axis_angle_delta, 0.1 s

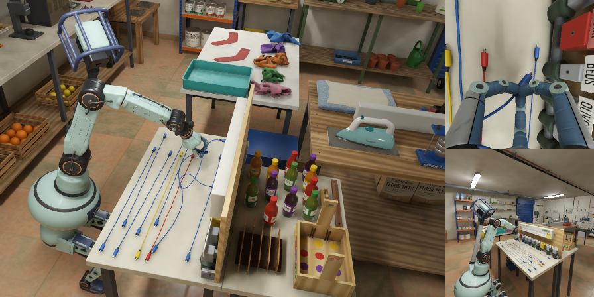R 538 171 74, 41 33 -85, 87 -43 26, 1, tips 0 -9 133, 5 3 130, -8 6 133. Base. Camera 792 -1214 1165, -9 79 -60, 98 17 8

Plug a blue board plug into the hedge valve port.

position: -0.2 -4.7 0.1; rotation: 0.00 -0.15 -0.99 14.7; gripper: 0.7; thumb: 0.0 1.7 -1.3; index: -1.7 -1.0 -1.5; middle: 2.1 -1.4 -2.1
base: 0.0 0.0 0.0
